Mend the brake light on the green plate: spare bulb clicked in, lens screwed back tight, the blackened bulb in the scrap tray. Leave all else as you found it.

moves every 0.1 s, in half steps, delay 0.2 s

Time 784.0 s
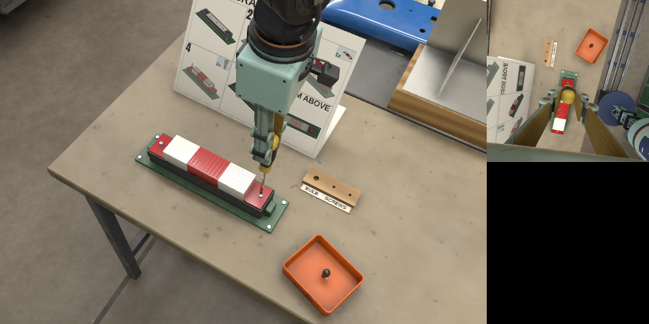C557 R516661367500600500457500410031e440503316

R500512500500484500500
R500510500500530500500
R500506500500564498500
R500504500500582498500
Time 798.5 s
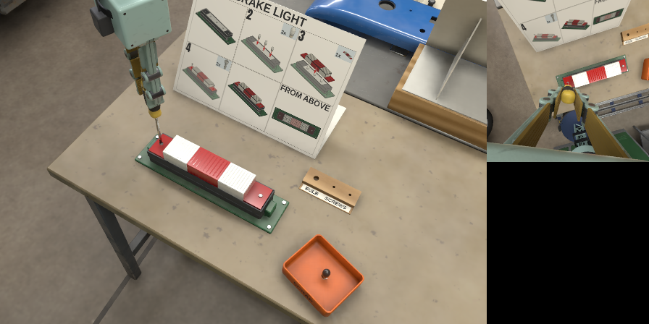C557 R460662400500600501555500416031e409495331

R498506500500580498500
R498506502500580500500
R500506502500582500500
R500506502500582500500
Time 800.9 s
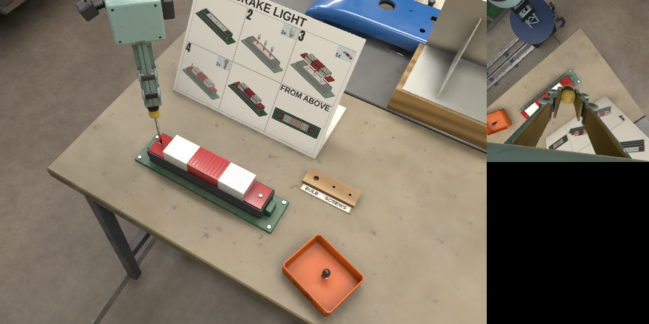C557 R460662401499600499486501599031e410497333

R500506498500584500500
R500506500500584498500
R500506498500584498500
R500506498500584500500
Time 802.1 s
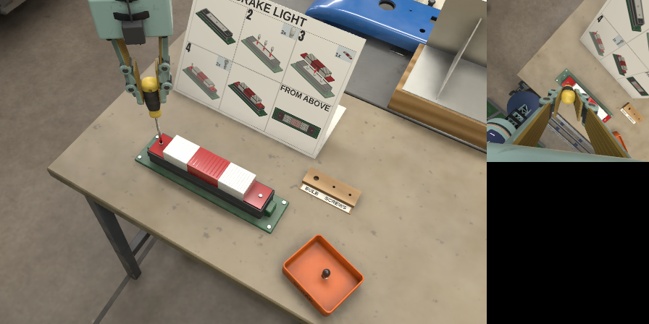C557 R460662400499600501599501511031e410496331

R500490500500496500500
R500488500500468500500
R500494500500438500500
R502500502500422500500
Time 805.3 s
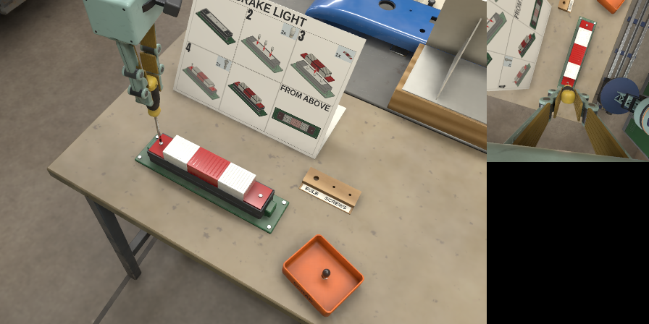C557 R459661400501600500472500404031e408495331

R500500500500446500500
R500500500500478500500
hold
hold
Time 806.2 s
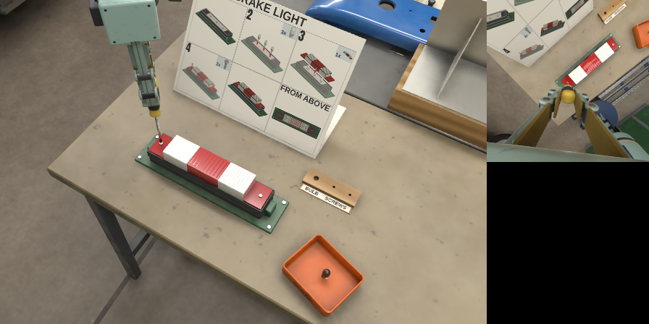C557 R460661400501600500519500402031e409495331

R500504500500564500500
R500504502500578500500
R500504502500580500500
R500504502500582500500
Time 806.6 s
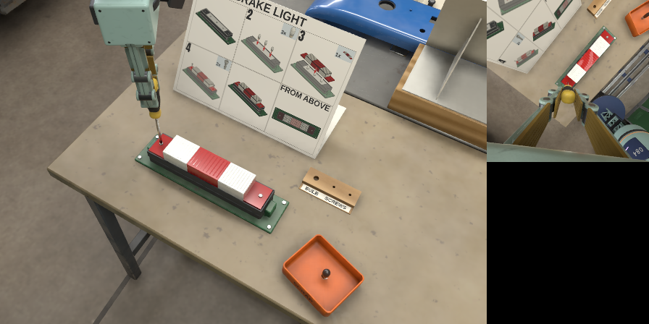C557 R460662400501600500495500400031e409496332

R500504500500582500500
R500504500500582500500
R500504500502584498500
R500504500500584500500
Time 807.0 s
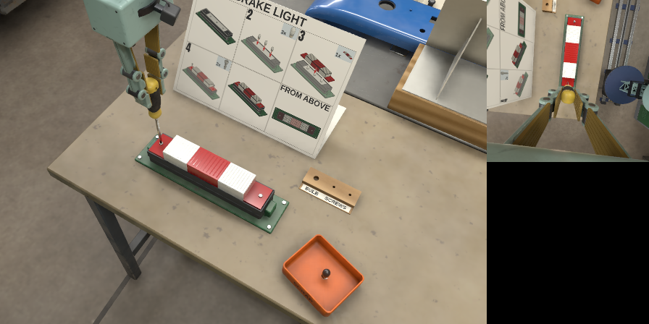C557 R460662401500600499440500420031e409496332

R500504500500584500500
R502504500500584500500
R500504500502584500500
R500504500500584500500
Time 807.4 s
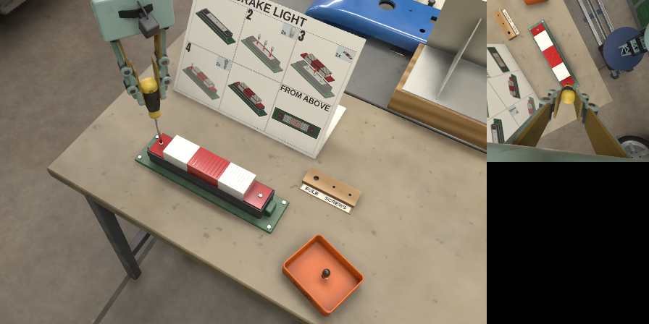C557 R460662401500600499405500469031e409496333

R502504500500586500500
R502504500500586500500
R502504500502584500500
R502504500502584500500
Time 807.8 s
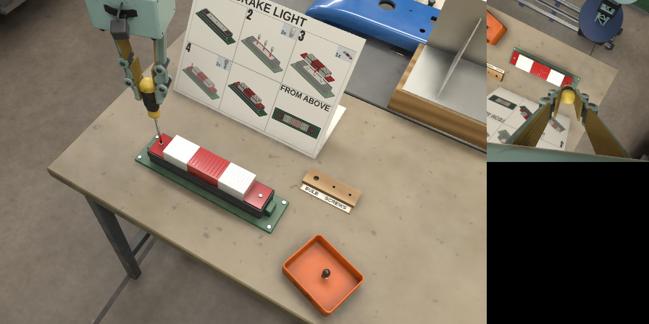C557 R460662401500600499405501531031e410497333

R500504500500584500500
R502504500500584500500
R500504500502584500500
R500504498502584500500
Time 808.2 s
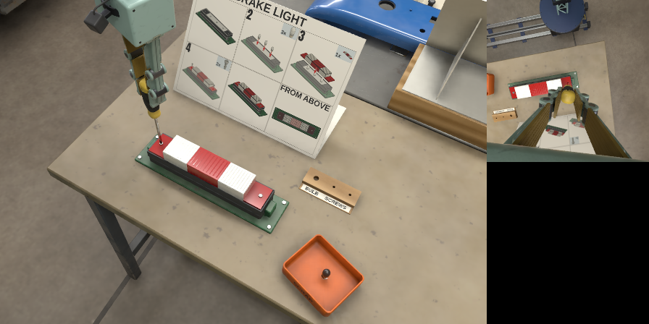C557 R460662401499600499441501580031e410497333

R500504500500584500500
R502504500500584500500
R500504500502584500500
R500504498502586500500
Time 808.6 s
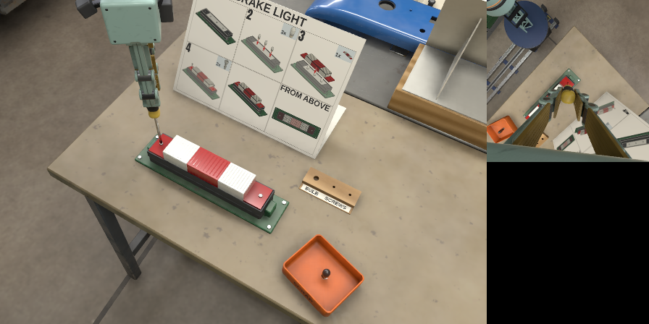C557 R460662401499600499498501600031e410497332

R500504500500586500500
R500504500500584500500
R500504498502582500500
R500504498502584500500
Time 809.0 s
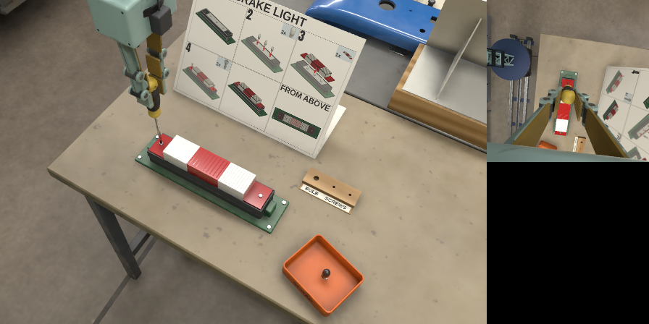C557 R460662401499600500557501582031e410497332

R500504498502584500500
R498502500500578500500
R498496500502550500500
R500490500502514500500
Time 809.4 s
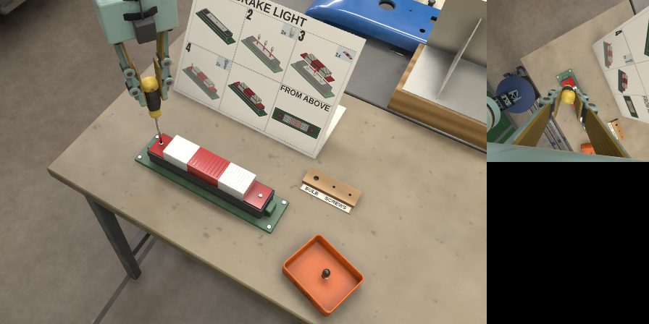C557 R460662401499600500594501534031e410496332

R500488500502468500500
R500494500500434500500
R500500502500420500500
R502500502500420500500
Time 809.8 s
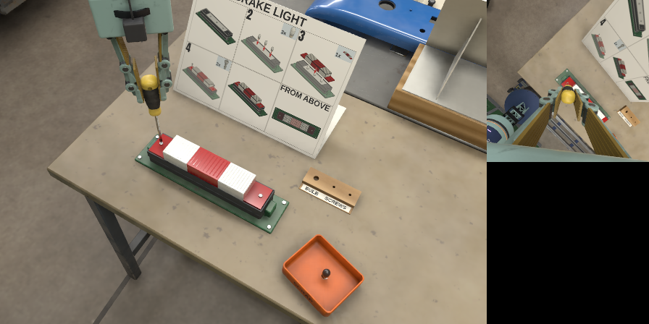C557 R460661401500600501597500522031e410495331

R500500500500418500500
R500500500500418500500
R500500502500418500500
R500498502500418500500
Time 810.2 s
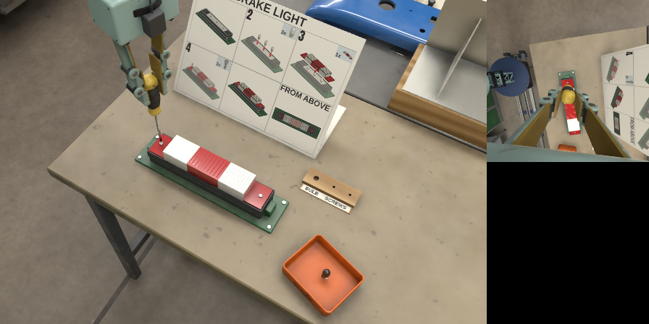C557 R460661401499600501567500574031e410496331

R500500502500418500500
R500500500500418500500
R498500500500418500500
R498498500500418500500
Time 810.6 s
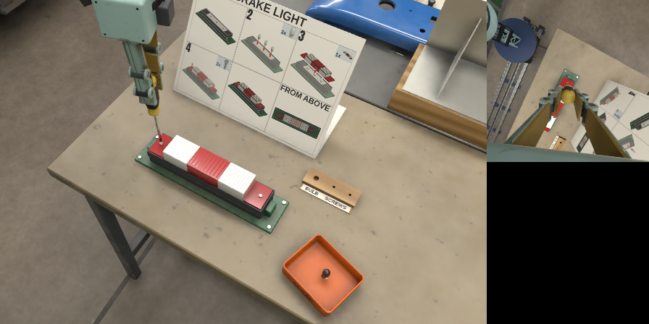C557 R460661401499600500512500599031e410496331

R498498502500418498500
R500500502500418500500
R498500500500418500500
R500500500500418500500
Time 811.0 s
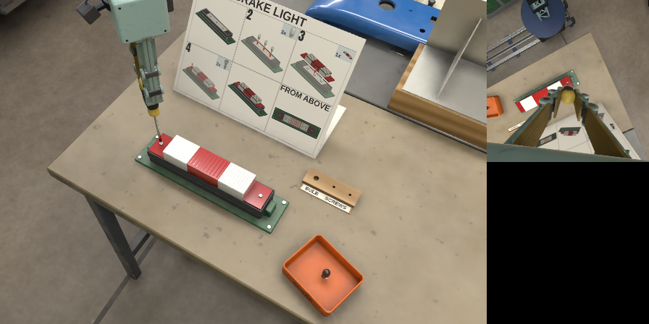C557 R460661401499600499453500588031e410496332

R498498500500418500500
R500500500500418500500
R500500498500418500500
R500500498500418500500
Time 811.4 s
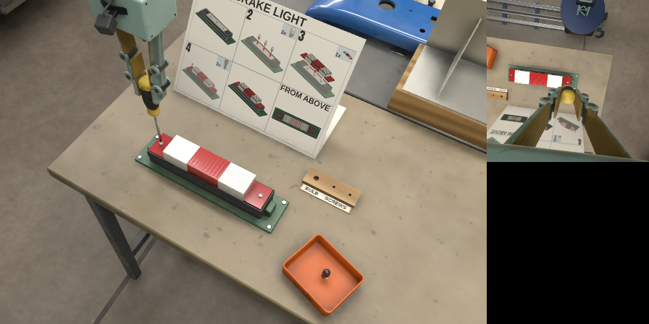C557 R460661401500600499410500545031e409496332

R498498498500418500500
R498500500500416500500
R500500498500416500500
R500500498500418500500
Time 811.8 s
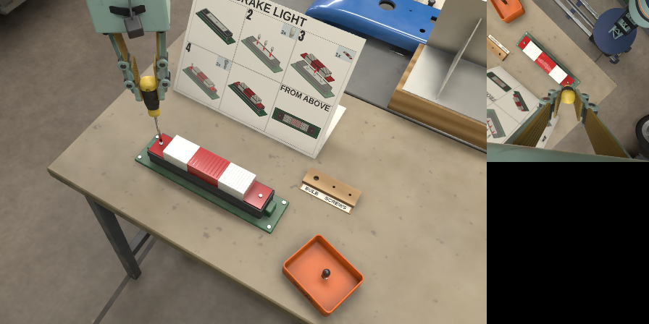C557 R460661401500600499401500485031e409496332

R500500498500418500500
R500498498500418500500
R500500498500420500500
R500500498500420500500
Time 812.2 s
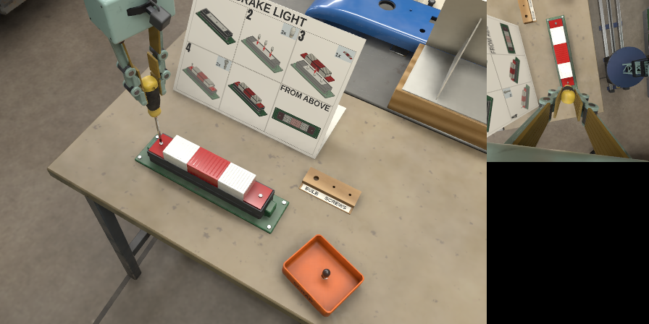C557 R460661401501600500429500430031e409495331

R500500500500424500500
R500498500500450500500
R500498500500480500500
hold
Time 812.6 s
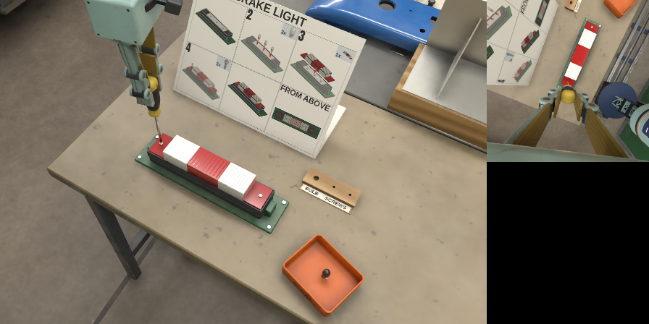C557 R459661401501600500480500402031e409495331

hold
R502502500500466500500
R502504500500436500500
R502508500500450500500
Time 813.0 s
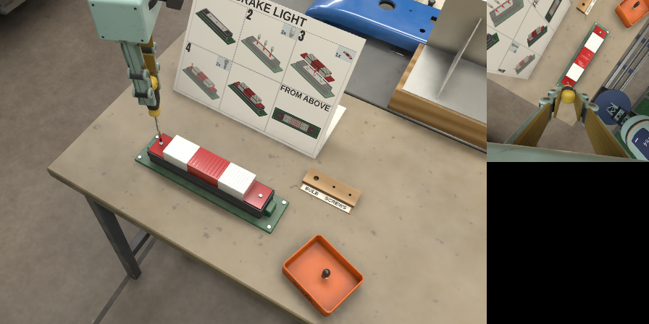C557 R459661401501600500489500401031e409495331

R500512500500484500500
R500508500500528500500
R500504500500562500500
R500504500500578500500
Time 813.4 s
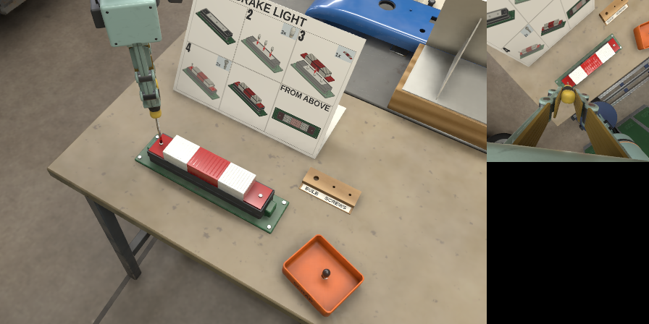C557 R460662400501600500520500402031e409496332

R500504502500582500500
R498504502500582500500
R498504502500582498500
R500504500500582500500
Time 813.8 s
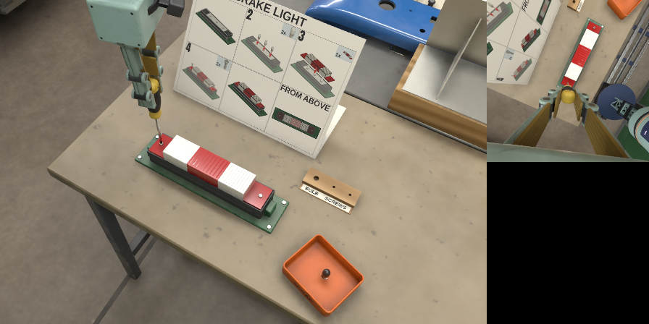C557 R460662401500600500469500405031e410496332

R500504500502582500500
R500504502502584500500
R500504502500584500500
R502504502500584500500
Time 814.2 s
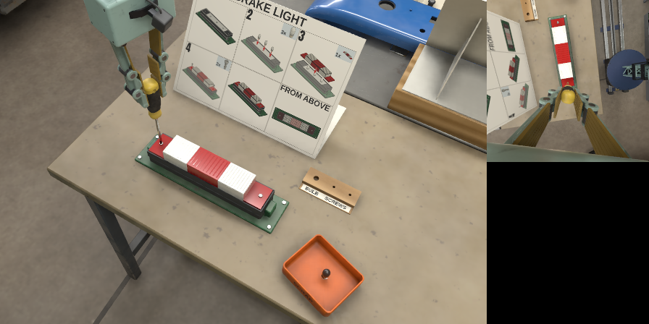C557 R460662401501600499421500439031e409496332

R502504500502586500500
R500504500504586499500
R500504502502584500500
R502504502500584500500
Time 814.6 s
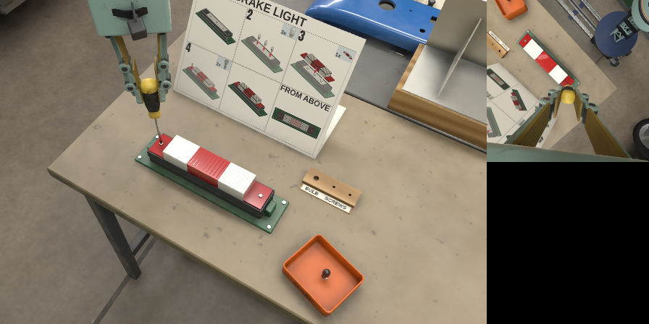C557 R460662401500600499400500496031e410497333

R500504500502586500500
R502504500502586500500
R502504500502584500500
R502504502500584500500
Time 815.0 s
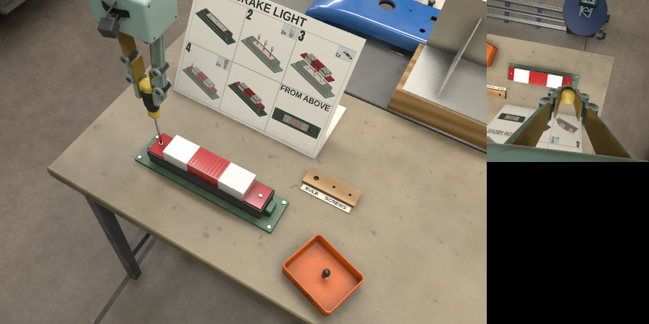C557 R460662401500600499417501555031e410497333

R500504502502586498500
R500504500502586498500
R502504500502584500500
R502504500502584500500
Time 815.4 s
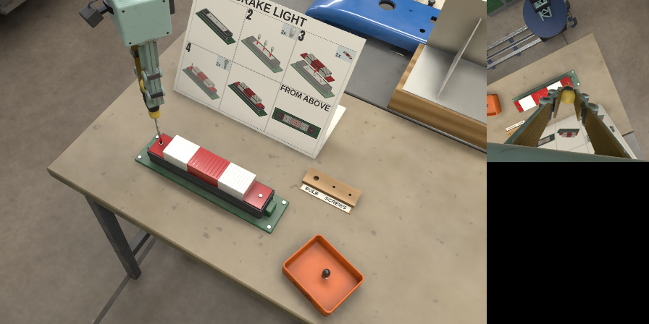C557 R460662401499600499464501593031e410497333

R502504500502586500500
R500504500500586498500
R502504500500584498500
R500504500502584498500
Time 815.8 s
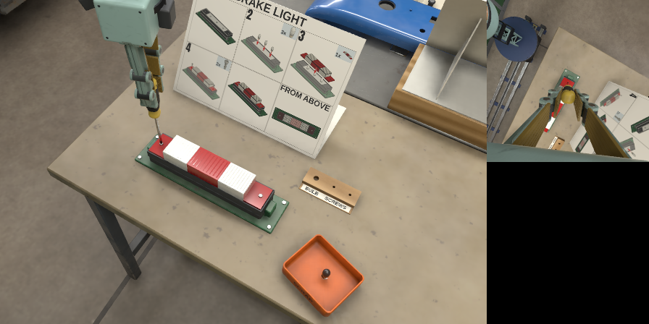C557 R460663401499600500525501597031e411497332

R500504498502586498500
R500504500500586500500
R500504500500582498500
R500504498502580498500
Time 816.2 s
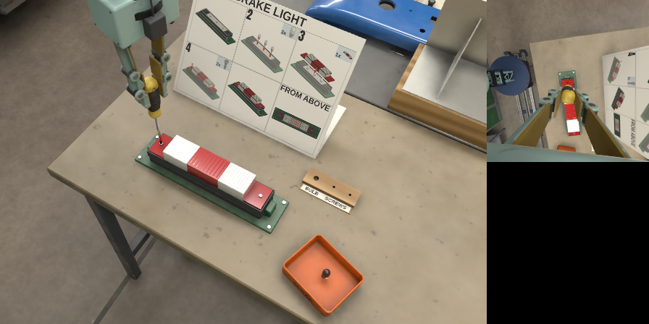C557 R460663401499600500577501564031e411496332

R500498498502558498500
R502490500
R500488502500482498500
R500492500500444498500
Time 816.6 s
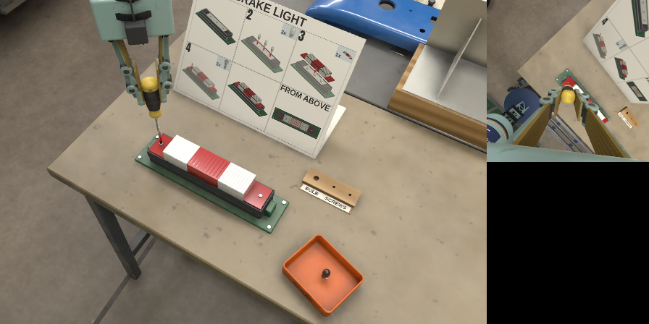C557 R460663400499600501599501515031e410496332

R500498500500422500500
R500500500500418502500
R500500502500418502500
R500500502500418500500
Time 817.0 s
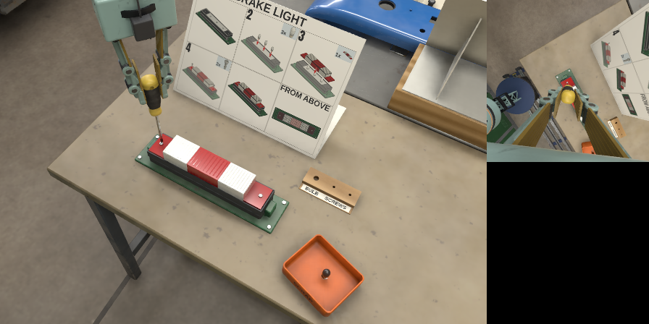C557 R461661401500600501589500546031e410496331

R500500502500418500500
R500500502500418500500
R500500502500418500500
R498498500500418500500
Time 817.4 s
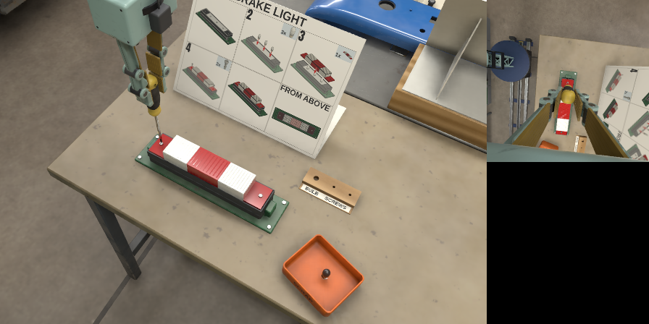C557 R461661401499600500546500589031e410496331

R498498500500418500500
R498500500500418500500
R500500502500418500500
R500500500500418500500
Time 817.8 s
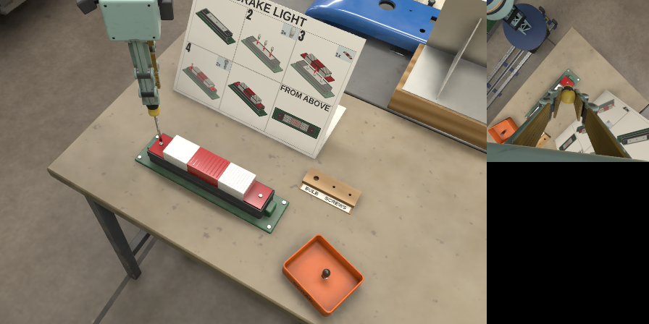C557 R460661401499600499486500599031e410496332

R498500500500418500500
R498500500500418500500
R498498500500416500500
R500500500500418500500
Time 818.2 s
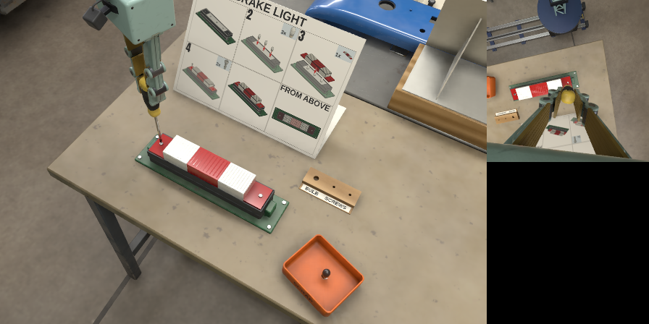C557 R460661401499600499432500573031e410496332

R500500498500418500500
R500500498500418500500
R498498498500418500500
R498498500500418500500
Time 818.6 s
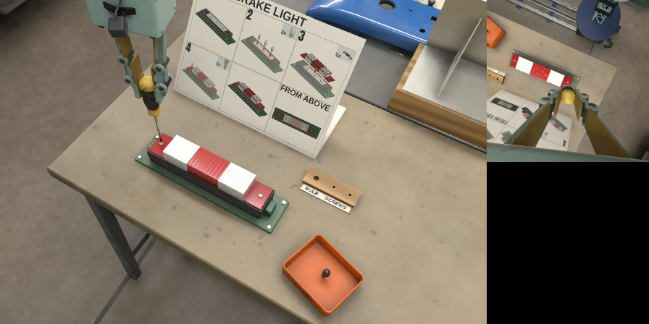C557 R460661401500600499402500520031e409496332

R500500498500416500500
R500500498500418500500
R500500498500418500500
R500500498500418500500
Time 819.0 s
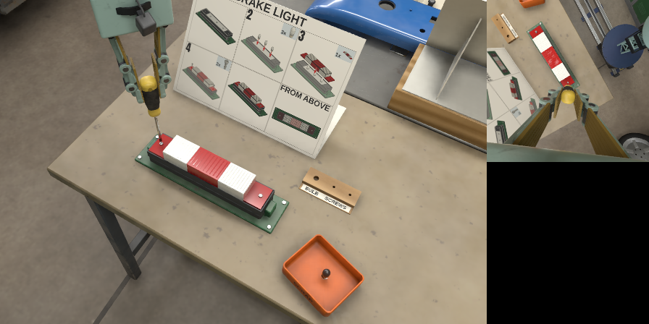C557 R460661401501600499409500459031e409496332

R500500498500418500500
R502500498500420500500
R502498500500420500500
R500500500500440500500
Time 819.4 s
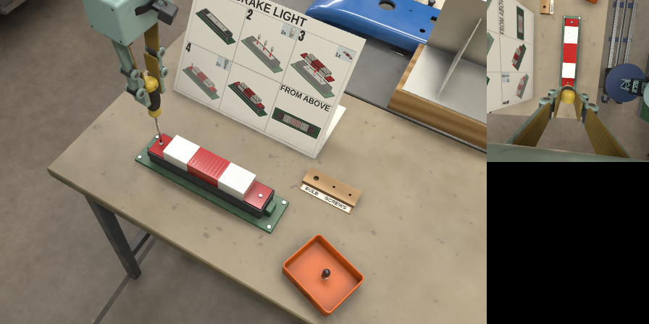C557 R460661401501600500449500414031e409495331

R500500500500472500500
R500500500
hold
R500498500500500500500
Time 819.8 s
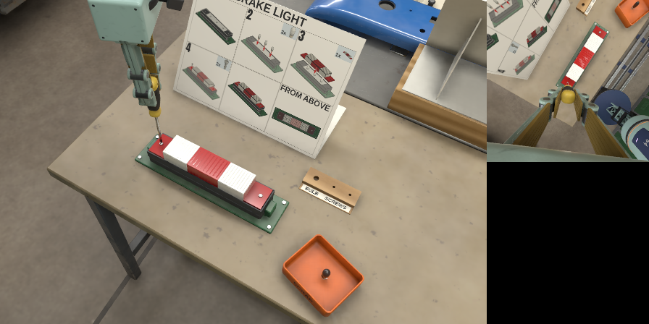C557 R460661400501600500489500401031e409495331

R500500500500478500500
R500502500500446500500
R500506500500442500500
R500510500500470500500
